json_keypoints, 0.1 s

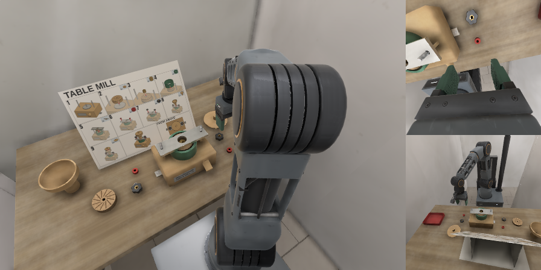R 367 -191 181, 0 0 -100, -9 -100 0, 66. Base. Camera 7 127 662, 56 -33 -76, -51 -86 0
{"arm": {"points": [366.4, -190.3, 300.6, 370.3, -147.9, 180.4, 362.7, -233.7, 180.7]}, "base": [0.0, 0.0, 0.000]}

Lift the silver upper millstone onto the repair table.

{"arm": {"points": [376.7, -153.3, 314.5, 394.2, -114.5, 194.3, 359.0, -193.1, 194.7]}}
